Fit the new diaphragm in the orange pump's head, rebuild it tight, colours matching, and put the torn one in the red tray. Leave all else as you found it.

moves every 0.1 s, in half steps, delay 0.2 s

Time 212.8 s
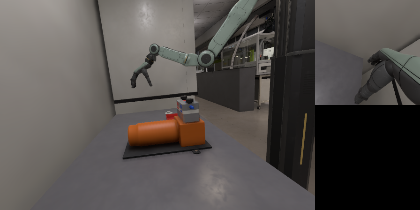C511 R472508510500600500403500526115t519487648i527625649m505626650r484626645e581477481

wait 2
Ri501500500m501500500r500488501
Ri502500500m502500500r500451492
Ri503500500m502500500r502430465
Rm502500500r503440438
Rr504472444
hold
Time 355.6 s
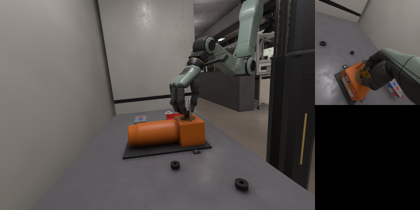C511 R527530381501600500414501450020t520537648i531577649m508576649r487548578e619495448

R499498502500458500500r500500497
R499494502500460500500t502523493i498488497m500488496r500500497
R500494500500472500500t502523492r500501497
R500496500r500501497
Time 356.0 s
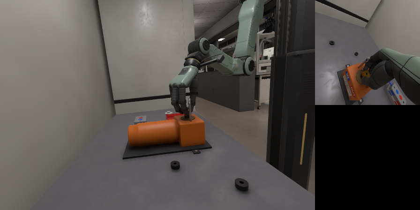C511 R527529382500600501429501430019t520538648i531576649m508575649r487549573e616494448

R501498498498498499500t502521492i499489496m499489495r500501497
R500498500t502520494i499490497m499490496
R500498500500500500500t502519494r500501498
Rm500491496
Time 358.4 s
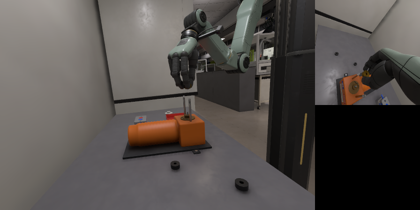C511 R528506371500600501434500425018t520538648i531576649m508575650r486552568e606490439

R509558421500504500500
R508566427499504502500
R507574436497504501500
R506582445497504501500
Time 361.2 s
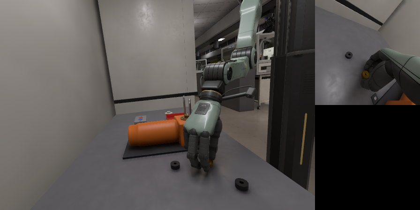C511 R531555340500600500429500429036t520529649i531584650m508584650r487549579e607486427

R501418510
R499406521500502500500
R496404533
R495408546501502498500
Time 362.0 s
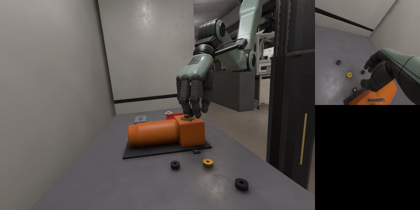C511 R530519355499600499427499432034t520530649i531583650m508582650r487549580e609489434

R489444590501506498500i500501500r500499500
R489458585501504498500t500502500i500498500m500498500r500500499
R492480577503504499500t499500500i500499500m500499500r500501500
R494520555t500501500i500501500
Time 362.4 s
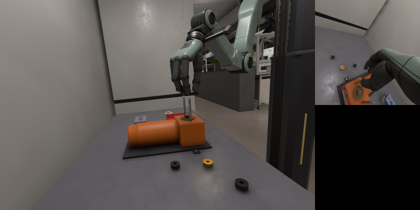C511 R528507373499600499424499435031t520531648i531582650m508581650r487548579e609491441

R495552530501502498500t500504500i500499500m500498500r500500499
R498564511t500499500i500500501m500499500r500500501
R499562502t500503500i500498500m500498500r500500499
R500560500t500498500m500501500r500500501
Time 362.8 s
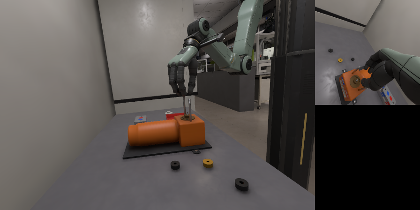C511 R527515381500600500423500436027t520534648i531581650m508579650r487549579e613493446

R500556500
R502554501
R502548501
R500536500
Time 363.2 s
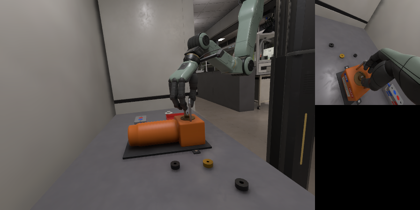C511 R527528381500600500423500436029t520532648i531580650m508580650r487549580e617494448

R500524500
hold
hold
Rt500501500i500499500m500499500
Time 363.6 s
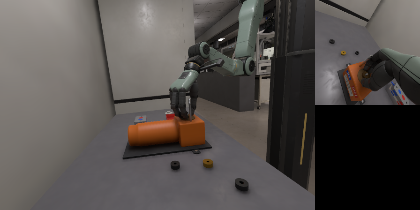C511 R527533381500600500423500436029t520532648i531580650m508580650r487549580e618495449

R500502500t500504500i500496500m500495500
hold
Rt500499500i500496500m500495500
Ri500496500m500496500
Ri500496500
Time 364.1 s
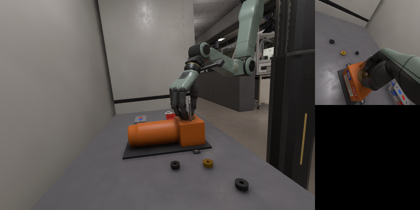C511 R527533381500600500423500436023t519534649i531577650m508576650r487549580e618495449

Rt500501500i500501500m500499500
Rt500506499i500500499m500499499r500500499
Rt501510498i499498499m500497498r500500496
hold
Rt500505499m500497499r500500496
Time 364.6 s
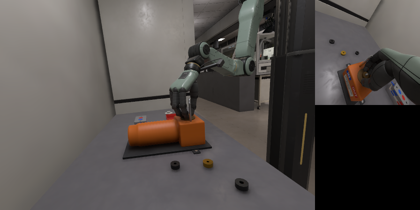C511 R527533381500600500423500436021t519534648i531575649m508573649r487549579e618495449

Rt500505499r500500497
Rr500500497
Rt500506499i500497500m500496499r500501497
Rr500501497
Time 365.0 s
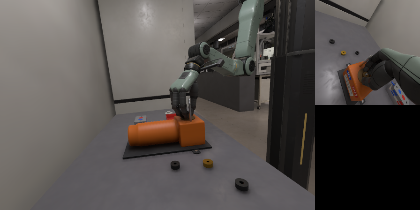C511 R527533381500600500423500436017t520537648i530574649m508573649r487549574e618495449

R499498502
R500484500t500507499i500497499m499495499r500501497
R500466500
R500454500
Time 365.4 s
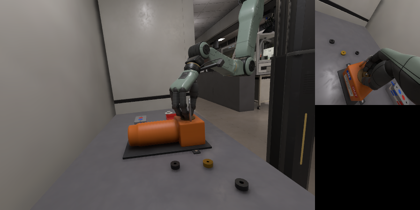C511 R527533381500600500423500436017t520537648i531573650m509573650r487550571e618495449

R502452501t500509498i499496499m500495498r500501498
R500452500
R498452499
R498452499
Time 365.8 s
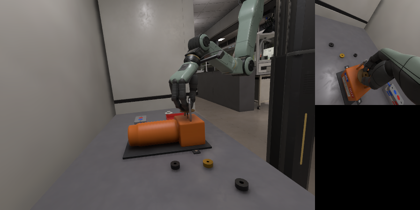C511 R527523381500600500423500436016t519537649i530573649m508571650r487551568e616494447

R499452502
R500446504
R500444512
R499458532
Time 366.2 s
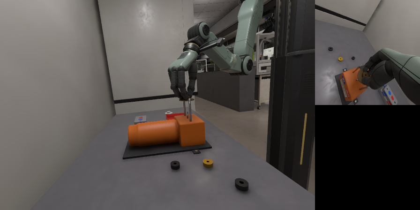C511 R527512381500600500423500436016t519537649i530573650m508571650r487551567e612493445

R497478554
R497508576
R497534588
R497546592
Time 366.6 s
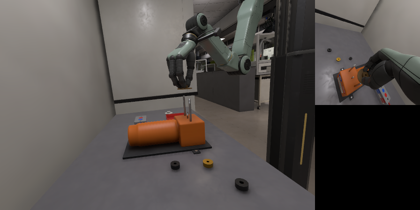C511 R526505390499600500423500436016t519537649i530573650m508571650r487551567e613493449

R498546591
R496546589
R496546589
R498546591
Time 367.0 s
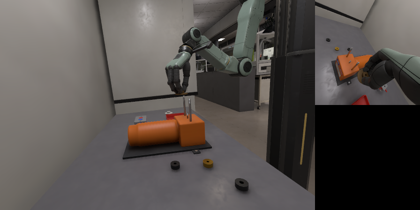C511 R526515410500600499423500436016t519537649i530573650m508571650r487551567e621496457

R498546591
R496548589
R495550587
R497564573
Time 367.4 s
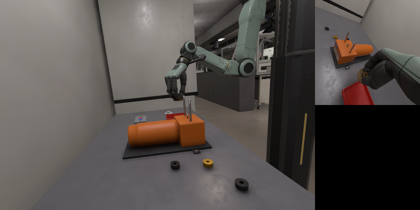C511 R526525431500600499423499436016t519537649i530573650m508571650r487551567e627497461

R498572556
R499564532
R500546512
R501524503
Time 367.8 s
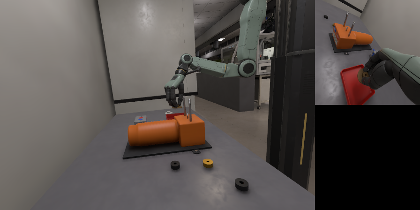C511 R525539445500600499423500436016t519537649i530572650m508571650r487551567e629497463

R502508501
R500502500
hold
hold
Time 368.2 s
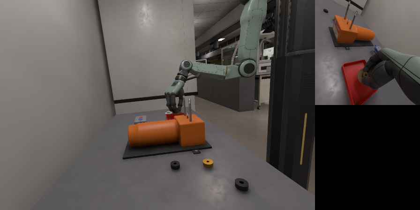C511 R525544446500600500423500436016t519537649i530572650m508571650r487551567e630497463

hold
R503518499
R504538498
R502546497
R500542500
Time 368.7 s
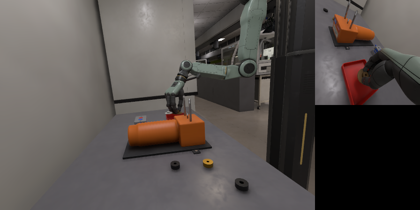C511 R525547446500600500423500436016t519537649i530572650m508571650r487551567e631498462

R500532500
R500520500t501507498i500497499m500496498
R500510500t500502500i500499500m500499500
Rt500499500i500501500m500501500
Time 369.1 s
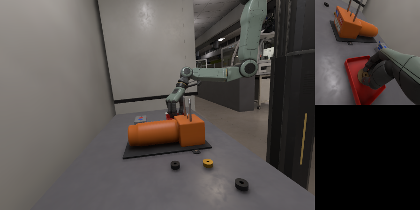C511 R525555446500600500423500436016t519537649i530572650m508571650r487551567e631498462

hold
Rt500499500i500501500m500501500
Rt500499500i500501500m500501500
Rt500496500i500503500m500503500
Rt500494500i500505500m500508500r500499504
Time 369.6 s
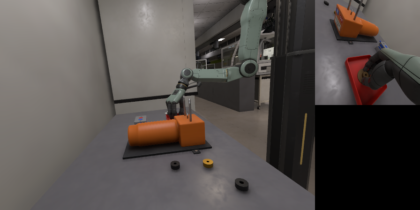C511 R525556446500600500423500436019t519535649i531574650m508574650r487551567e631498462

Rt500494500i500505500m500507500r500497507
R500500500t500495500m500504500r500497508
Rr500499507
Rt500502500r500500505
Rr500500504
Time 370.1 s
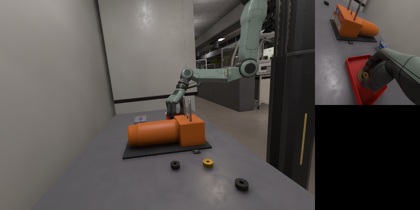C511 R525556446500600500423500436032t519529649i531580650m508580650r487548575e631498462

Rt500503500
hold
R500498500
R500484500t500501500
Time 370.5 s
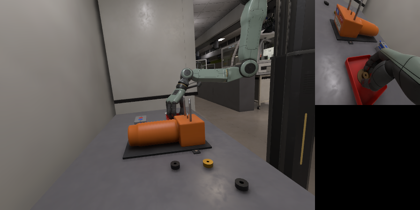C511 R525556446500600500423500436030t519531649i531580650m508580650r487548580e631498462

R500464500
R498446503
R499436509501500498500
R493434533
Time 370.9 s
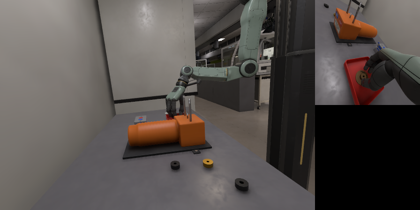C511 R525549446500600500423500436029t519532649i531580650m508580650r487548580e631498462

R489440564t500499500i500501500m500501500
R485460588
R481480602
R480492608
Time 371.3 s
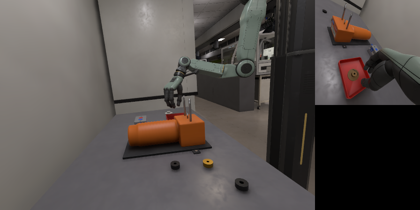C511 R523536458500600500423500436030t519532649i531581650m508581650r487548580e626497465

R481494606
R482500604
R482508604
R484536589
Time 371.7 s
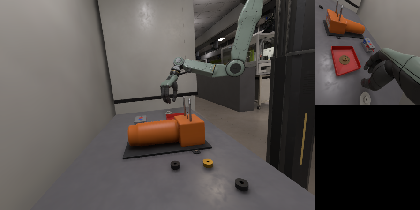C511 R520535482500600500423500436030t519531649i531581650m508581650r487548580e617495472

R487564570
R493568541
R498556515
R501534503
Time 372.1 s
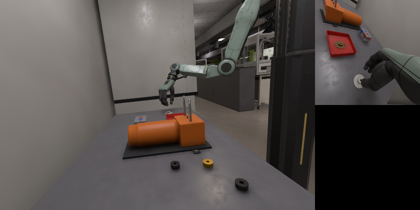C511 R517546498501600499423500436030t519531649i531581650m508581650r487548580e611492478

R500512500
hold
hold
R498518496499502502500
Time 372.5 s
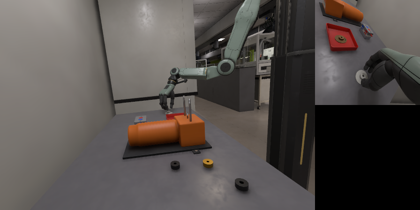C511 R517551498501600500423501436030t519531649i531581650m508581650r487548580e611492478

R496532495
R499532497
R499522502
hold
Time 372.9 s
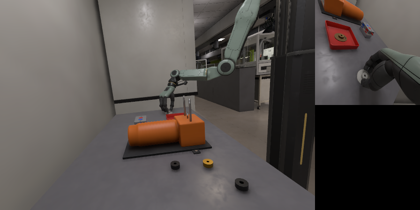C511 R517556498500600500423500437031t519531649i531581650m508581650r487548580e611492478

R500502500
Rt500502500i500499500m500498500
Rt500505500i500496500m500495500
hold
Rt500499500i500501500m500495500
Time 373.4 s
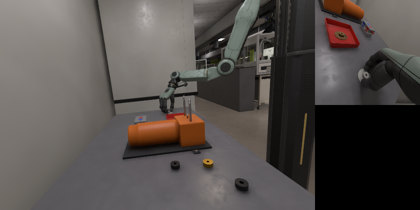C511 R516557498500600500423500437028t519532649i531580650m508579650r487548580e611492478

Rt500498500m500495500
Rt501504499i500499500m500499499r500500499
Rt501509499i500496500m500499499r500500497
Rt501510498i500495499m500499499r500500496
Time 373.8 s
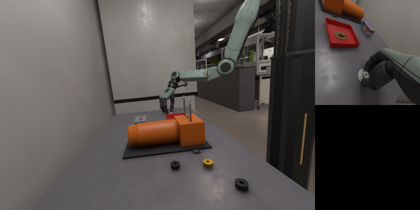C511 R516557498500600500423500437025t519532649i531579650m508574650r487548580e611492478

Rt501510498
Rm500497499r500500496
hold
Rr500500497
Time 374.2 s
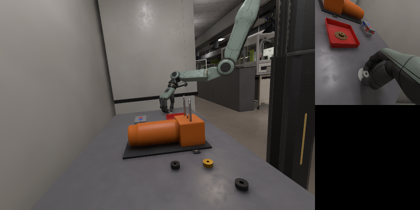C511 R516557498500600500423500437021t519535649i531577649m508575649r487548575e611492478

Rr500501497
Rt501509498i499496500m500496499r500501497
hold
R500502500r500501497
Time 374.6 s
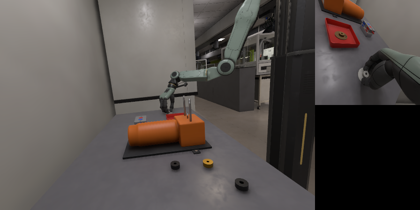C511 R516557498500600500423500437021t519535649i531577649m508575649r487549571e611492478

hold
Rt500507499i500496499m500496499r500501498
Rr500502499
hold
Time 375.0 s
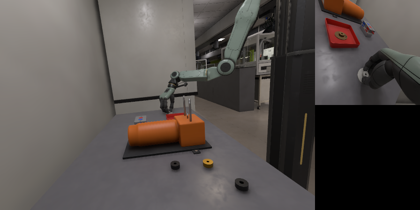C511 R516557498500600500423500437016t520539648i531575650m508573650r487551568e611492478

R500500500
R501480498
R500456493
R500434477t501508498i499495499m499495499
R505426454
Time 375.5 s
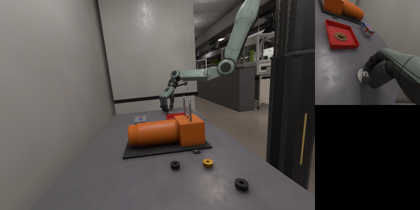C511 R516552497500600500423500437016t519539649i531575650m508573650r487552567e611493478

R509436430
R509452414
R509462407
R508464404
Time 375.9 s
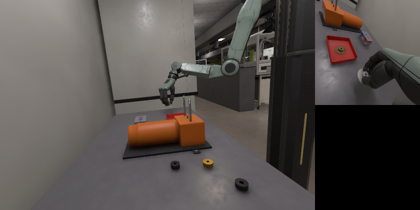C511 R518539483500600501423500437015t520539649i531574650m508572650r487552567e616495472

R509466407
R509466407
R509464407
R510464405
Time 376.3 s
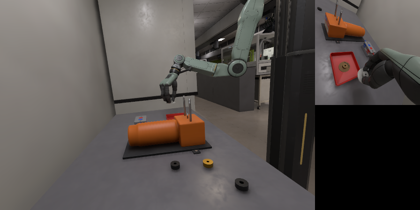C511 R519531462500600501423500437015t520539649i531574650m508572650r487552567e620496466

R510464405
R509464407
R509464407
R509464407
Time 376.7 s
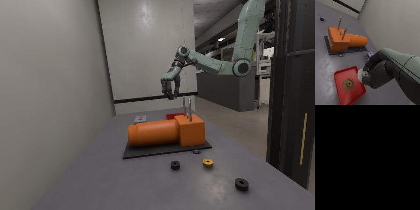C511 R521523441500600501423500437015t520539649i531574650m508572650r487552567e622496462

R510464405
R510464405
R511464408
R509464407
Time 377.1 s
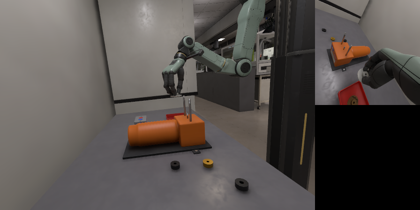C511 R523515420500600501423500437015t520539649i531574650m508572650r487552567e619496458

R509464407
R509464407
R509466407
R510476409
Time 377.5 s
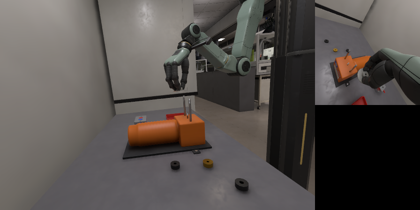C511 R525507399500600500423500437015t520539649i531574650m508572650r487552567e613494451

R509506425
R507536448
R503552473
R500558493
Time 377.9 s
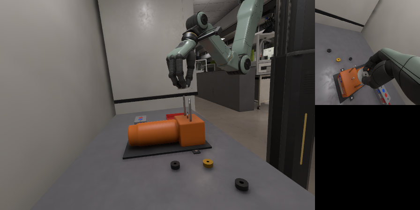C511 R527507382500600501423501437015t520539649i531574650m508572650r487552567e611492444

R501556503
R501552503
R499546502
R500536500
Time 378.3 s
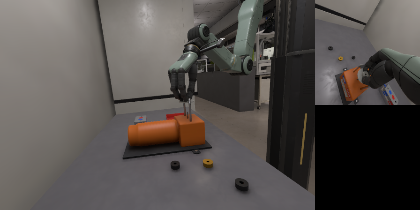C511 R527520381500600500423500437015t520539649i531574650m508572650r487552567e615494446

R502522501
hold
hold
hold
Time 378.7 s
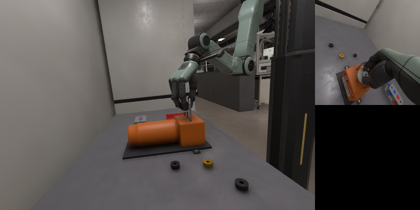C511 R527525381500600500423500437015t520539649i531574650m508572650r487552567e617494448

R500500500
hold
R500502500
R499508502
R497516501
R497518501
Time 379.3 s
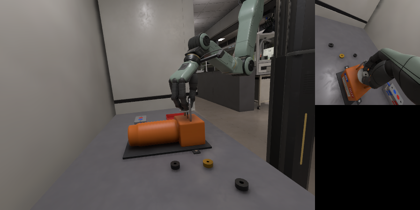C511 R527526381500600500423500437015t520539649i531574650m508572650r487552567e617494448

R500518500
R500524500
R500522500t500509497m501497498
R500518500
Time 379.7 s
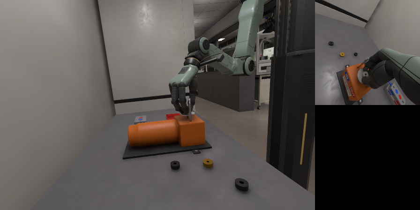C511 R527530381500600500423500436015t520538649i531574650m508572650r487552567e617495448

R500516500
R500510500
hold
hold
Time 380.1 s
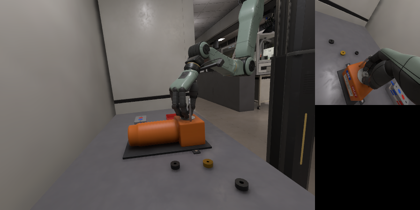C511 R527533381500600500423500436015t519539648i531574650m509572649r487552567e618495449

Rt500504499i499498499m500498499
Rt500501500i500501500m500500501
Rt500499500m500501500
Ri500501500
Rt500499500i500501500m500501499
Rt500498500i500501500m500502500
Rt500495500i500504500m500505500
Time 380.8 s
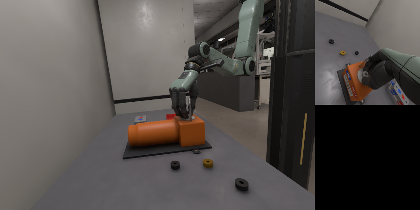C511 R527533381500600500423500437019t519537648i531576650m509574649r487552567e618495449

Rt500495500
Rt500495500
Rt500496500i500502500
Ri500502500
Rt500501500m500499500
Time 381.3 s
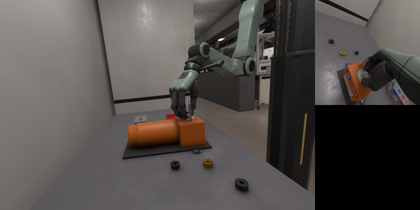C511 R527533381500600500423500437028t519532648i531579650m509578649r487552567e618495449

Rt500502500
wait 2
R500482500t500501500
R500460500i500501501
R500448500m500502500r500498504
